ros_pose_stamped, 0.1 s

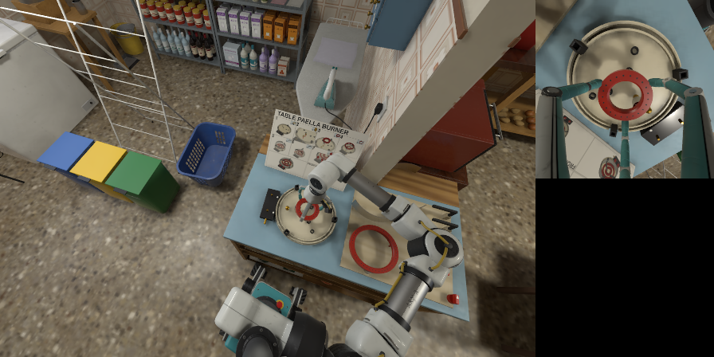R 484 29 895, -1 1 -100, -45 89 1, 97, tips 0 -53 199, 48 28 199, -48 29 199. Base. Camera 109 26 1798, 42 23 -88, 47 -88 0
pose: {position: {x: 0.4842, y: 0.0293, z: 0.8947}, orientation: {x: 0.233, y: -0.973, z: -0.004, w: 0.004}}
gripper: {position: 0.0970}
thumb: {thumb_x: 0.0000, thumb_y: -0.0533, thumb_z: 0.1989}
index: {index_x: 0.0479, index_y: 0.0279, index_z: 0.1992}
middle: {middle_x: -0.0480, middle_y: 0.0288, middle_z: 0.1993}
base: {forward: 0.0000, left: 0.0000, turn_left: 0.000}

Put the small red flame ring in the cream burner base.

pose: {position: {x: 0.4839, y: 0.0288, z: 0.8777}, orientation: {x: 0.233, y: -0.973, z: -0.004, w: 0.004}}
gripper: {position: 0.0821}
thumb: {thumb_x: 0.0000, thumb_y: -0.0357, thumb_z: 0.1978}
index: {index_x: 0.0219, index_y: 0.0139, index_z: 0.1962}
middle: {middle_x: -0.0233, middle_y: 0.0153, middle_z: 0.1963}
base: {forward: 0.0000, left: -0.0001, turn_left: 0.000}
